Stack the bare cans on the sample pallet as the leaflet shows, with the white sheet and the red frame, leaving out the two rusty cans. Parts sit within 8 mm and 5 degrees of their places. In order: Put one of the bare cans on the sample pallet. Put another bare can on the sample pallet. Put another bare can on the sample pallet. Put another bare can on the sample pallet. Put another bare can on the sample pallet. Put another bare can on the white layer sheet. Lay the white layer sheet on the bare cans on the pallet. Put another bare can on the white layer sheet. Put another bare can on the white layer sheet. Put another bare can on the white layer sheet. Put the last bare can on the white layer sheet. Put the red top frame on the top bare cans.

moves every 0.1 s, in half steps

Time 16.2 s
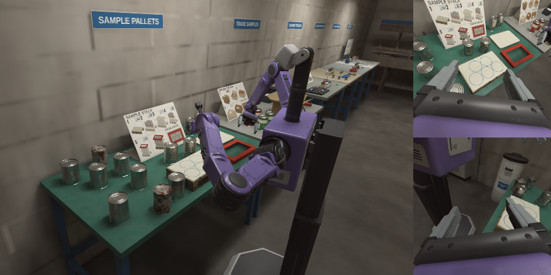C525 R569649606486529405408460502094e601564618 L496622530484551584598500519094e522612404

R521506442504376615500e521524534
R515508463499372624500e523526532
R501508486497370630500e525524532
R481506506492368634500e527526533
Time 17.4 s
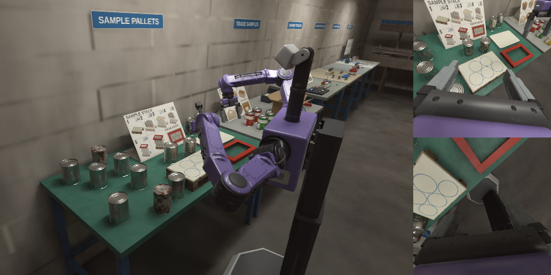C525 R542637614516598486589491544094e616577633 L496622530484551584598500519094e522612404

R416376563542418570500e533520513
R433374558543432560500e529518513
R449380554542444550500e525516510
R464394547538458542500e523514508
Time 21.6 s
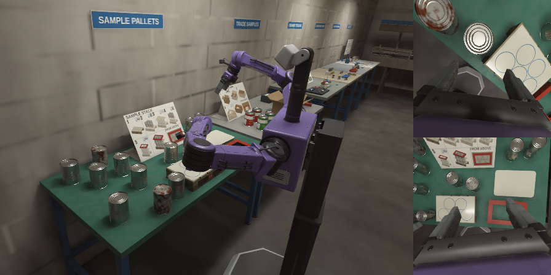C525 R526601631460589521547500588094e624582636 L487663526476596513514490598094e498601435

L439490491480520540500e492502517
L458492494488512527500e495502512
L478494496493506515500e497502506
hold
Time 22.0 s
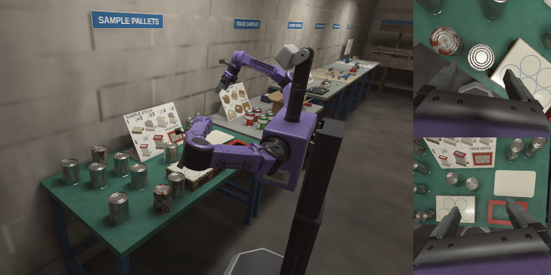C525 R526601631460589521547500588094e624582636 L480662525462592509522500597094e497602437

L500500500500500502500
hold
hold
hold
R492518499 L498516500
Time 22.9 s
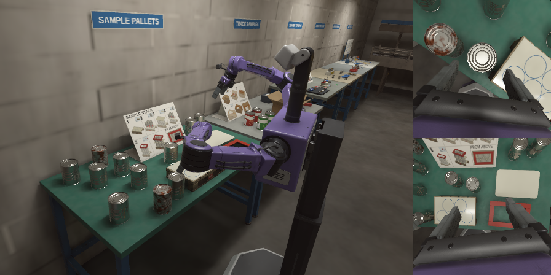C525 R522608631460589521547500588094e622584637 L480668525461592509522500598094e496605438

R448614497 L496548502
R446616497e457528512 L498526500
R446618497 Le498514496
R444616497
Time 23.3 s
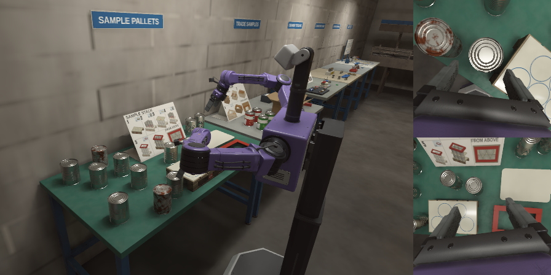C525 R512630630461590521547500588094e615588639 L479676526461592509522500598094e495607439

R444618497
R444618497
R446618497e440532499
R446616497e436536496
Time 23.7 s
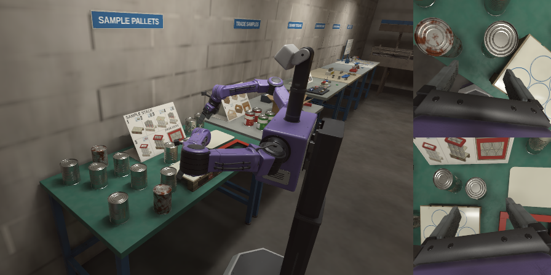C525 R502651630461590521547500588094e604592639 L479676526461592509522500598094e495608439

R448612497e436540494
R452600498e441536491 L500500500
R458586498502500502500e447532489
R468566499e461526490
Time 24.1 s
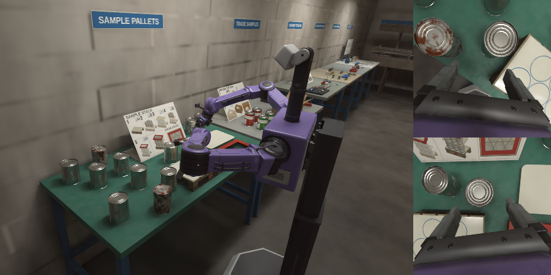C525 R493669629461590521547500588094e594598638 L479676526461592509522500598094e495608439

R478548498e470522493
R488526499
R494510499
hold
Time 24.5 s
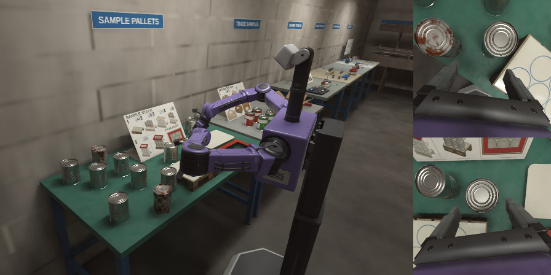C525 R490676629460589521547500588094e590601637 L479676526461592509522500598094e495608439

hold
L489500511
L478500524
L462500543502500502500
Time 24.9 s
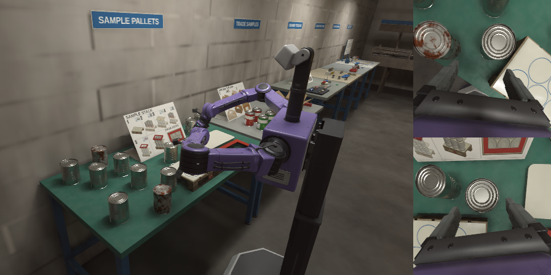C525 R490676629460589521547500588094e590601637 L477676528461592509522500598094e495608440

L455500550
L453500550502500504500
R498502500 L460502543
R494518503 L467518529
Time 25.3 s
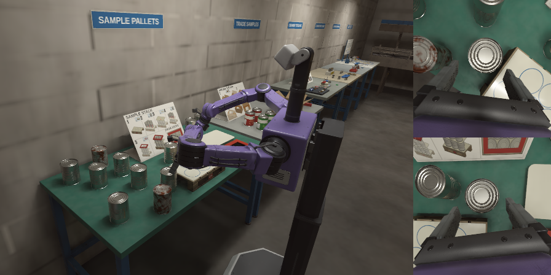C525 R490676629460589521547500588094e590601637 L469677536460591509522500598094e493608449

R485538509 L472538518
R475564516 L469564509e494534518
R466578521 L465578507e494542518
R464580519 L463580507e494546518
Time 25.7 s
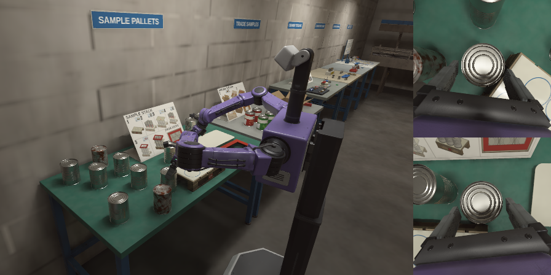C525 R486687632460589521547500588094e585606635 L463688538460591509522500598094e491612453

R468568517 L467568507e495536516
R477552512 L477552506e497526516
R485538509e487520491 L486538503e499520510
R492520503e490516495 L492520501
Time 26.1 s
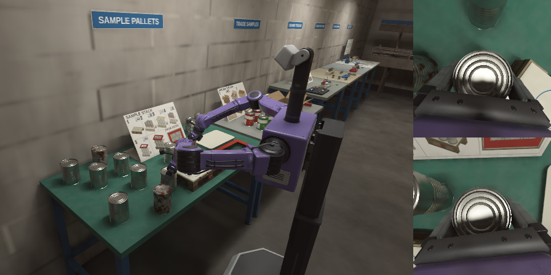C525 R482696634460589521547500588094e580612633 L459697539460591509522500598094e491618456

Re496504498
hold
hold
hold
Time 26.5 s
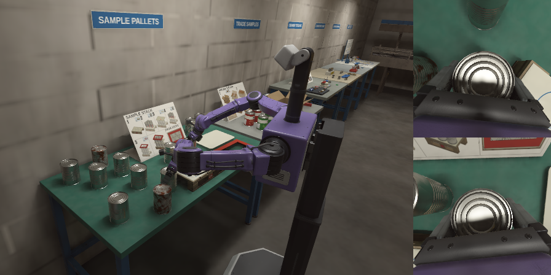C525 R481696634460589521547500588094e579613632 L459697539460591509522500598094e491619456

R500500500500500500460 L500500500500500500460
R500500500500500500460 L500500500500500500460
R500500500500500500460 L500500500500500500460
R500500500500500500490 L500500500500500500490
R500498500500500500490 L500496500500500500490
R500482500500500500490 L500478500500502500490
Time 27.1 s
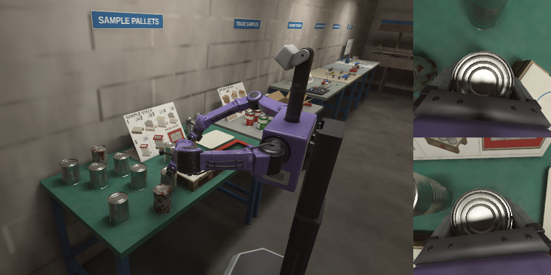C525 R481696634460589521547500588089e579613632 L459697539460591509522500598089e491619456

R500460500500498500500 L500454500500506500500
R501426494500490500500 L502418500502518500500
R503400486500482500500e531462515 L510392499502532500500e510462459
R511388471500474500500 L520386502502538502500e510464455
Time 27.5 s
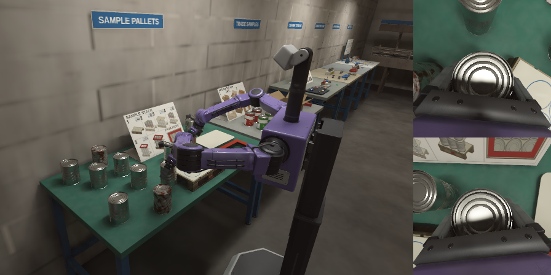C525 R481685633459590518541500591089e582608633 L459684539462591514534499594089e491614452

R516396455500468500500 L534400507500540502500
R526422438500468502500 L556432523500540500500
R533452427500468502500 L577456537500544500500
R537476419500472500500 L596478551500546500500e497498514
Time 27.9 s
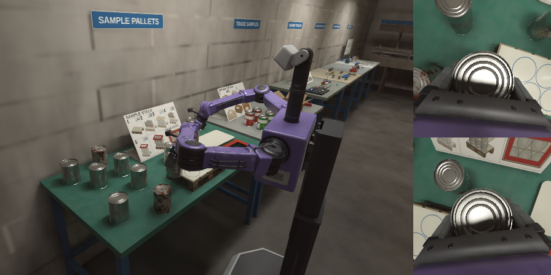C525 R485673623456589510523500597089e588603636 L469673544466591523556500583089e493609448

R537488421500476500500 L602488555500546502500
R532494435500484500500 L602498553500544500500
R523496450 L592502548502540500500
R515494471 L575502539502530498500
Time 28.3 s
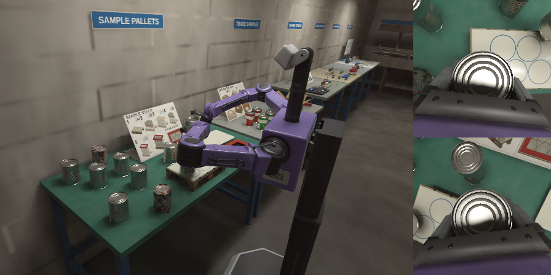C525 R490673612455589506514500599089e591601637 L486673553473591532576500565089e492609453

R507494485 L556500529500522500500
L533498515
R502496498 L518496506500506500500
L506496501
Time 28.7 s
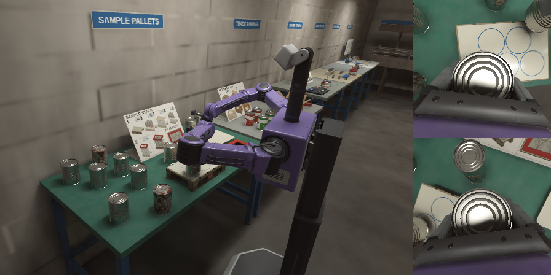C525 R491673611456589506514500599089e591600637 L491674556475591533580500560089e491609456

hold
hold
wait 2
R504494498 L504494496
R504494496 Le500504500
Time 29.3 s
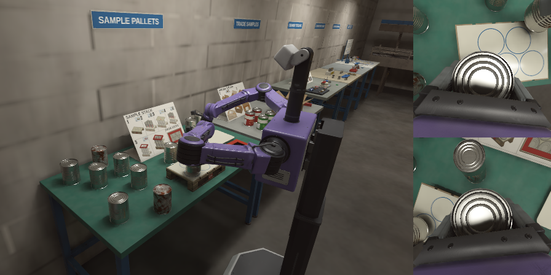C525 R491673611456589506514500599089e591600637 L491674556476591533580500560089e491609456

Re500506502
hold
hold
hold
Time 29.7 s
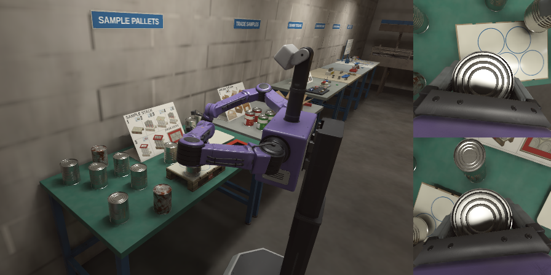C525 R491673611456589506514500599089e591601637 L491674556476591534580500560089e491610456

L500506502
L498518504
L493526507498500500500
L493526507
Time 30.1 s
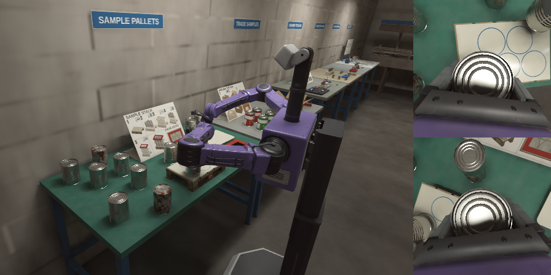C525 R491673611456589506514500599089e591601637 L491677557476591533580500559089e491611457

L495518506
L500512502
hold
L502502498500500500510
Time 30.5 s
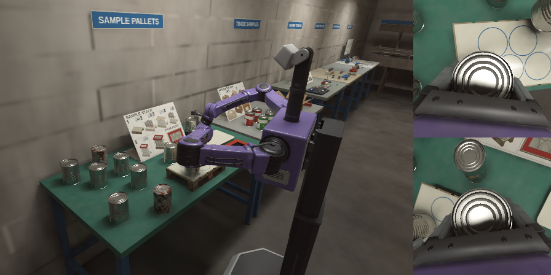C525 R491673611456589506514500599089e591601637 L490680558476591533580500560089e491612458

hold
L502498496
L507484493
R502494496 L511464485e502490480
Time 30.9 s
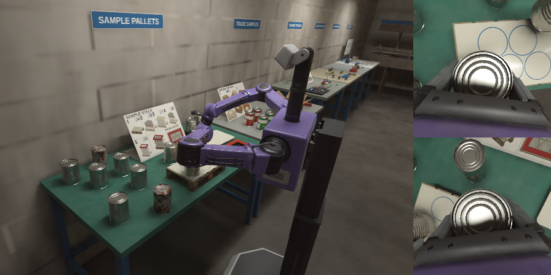C525 R491673611456589506514500599089e591601637 L490679558476591533580500560094e491612458

R510494479500492500500 L518436476
R520494456500484500500 L521420470
R531494426500472500500 L517418467
R538496407500464500500 L509430465500498500500
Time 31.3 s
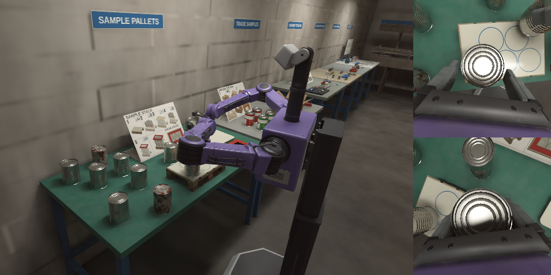C525 R493672605455589503506500600089e592600637 L493667553476591533580500560094e492607453

R543496397500456500500 L484446452500490500500
R543498395500454500500e502506502 L457462438500482500500e515492439
R541496397500456500500 L430476424500472500500e518504427
R539498403498460500500 L415488414500468500500e523510426
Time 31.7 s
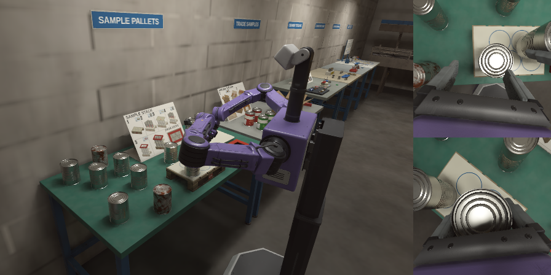C525 R501672587456589491479499598089e592601637 L488660543473591531575500566094e495604443

R533496423498468500500 L403496411500464500500e524512430
R525496442498478500500 L399502411500462502500e524516438
R515496469500488500500 L401508413500458502500
R507498487 L401514411500458502500
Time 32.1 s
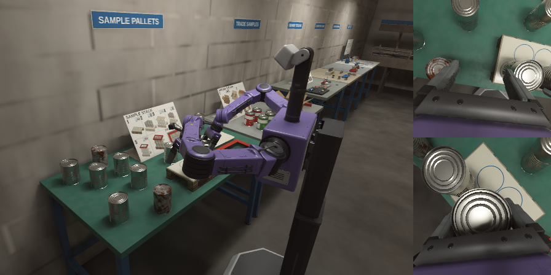C525 R505672576458589484465500594089e590601637 L473659530467591526560499580094e499607431

L401520411502458502500
L401522411502458504500
L403526411500458504500
L405528411500458504500e510518483
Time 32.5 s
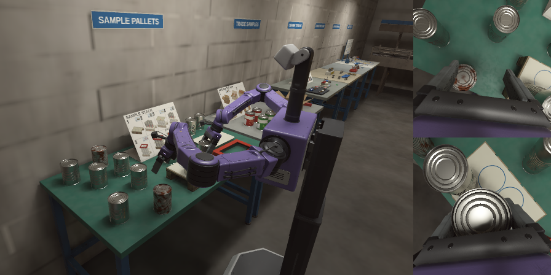C525 R505673575458589484464500593089e590601637 L453664512460590516535499594094e502609424

L407532412500458502500e507518487
L410534410500460502500e505518490
L412534410500462502500e505512492
L417532412500466502500e503514494
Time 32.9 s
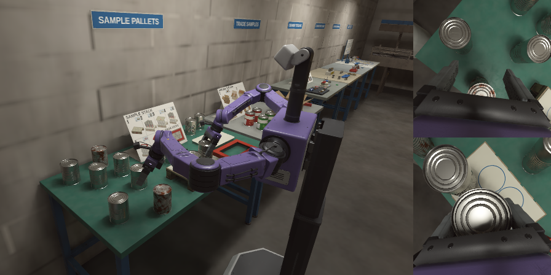C525 R505673575458589484464500593089e590601637 L437670497457590505511500599094e504612422

L427530419500470502500e502508496
L438526430500478502500e500510498
L452522448
L467516463500494502500
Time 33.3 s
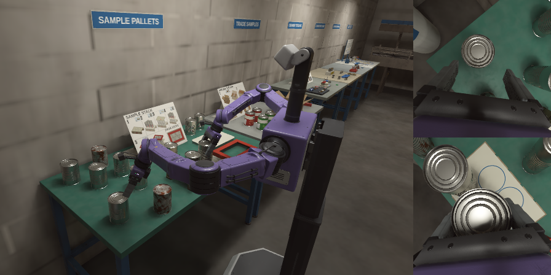C525 R505673575458589484464500593089e590601637 L425675484456590499496500600094e504613422

L482508478
hold
hold
hold
hold
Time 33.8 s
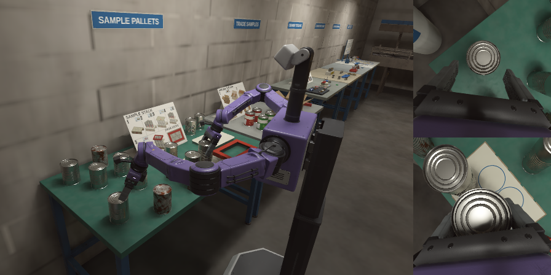C525 R505673575458589484464500593089e590601637 L422676481455589498495500600094e504614421

hold
R497508494 L492518501
R493520487 L482538500
R489528483500500498500 L470564501
R487526485 L462576499
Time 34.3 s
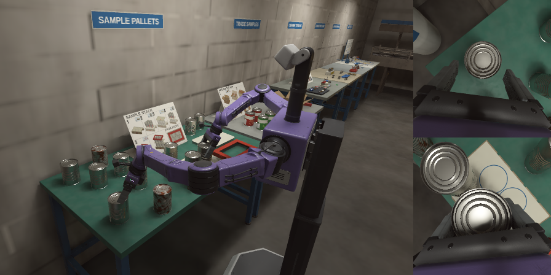C525 R505675574458589484464500593089e587602636 L421680481455590498496500600094e502615424

R489518487 L462578499500502500500
R495512492 L466568499
R499504494 L476550498
R500502498 L484534499500500502500
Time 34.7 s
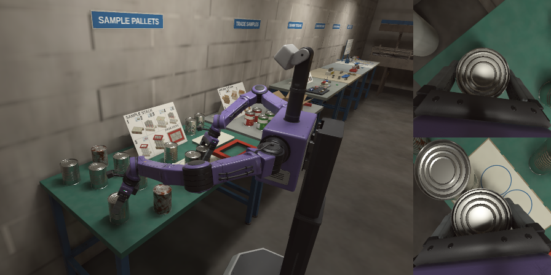C525 R503679572459590484464500593089e584603634 L414693481456590498496500600094e498618430

L492518499
R502498500 L496508500
hold
hold
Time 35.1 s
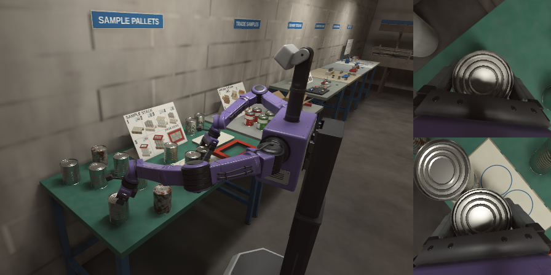C525 R502680572459590484464500593089e584603634 L412697481455589498496500600094e498619432

hold
R500498498500500500510 L500498500500500500460
L500498500500500500460
L500498500500500500490
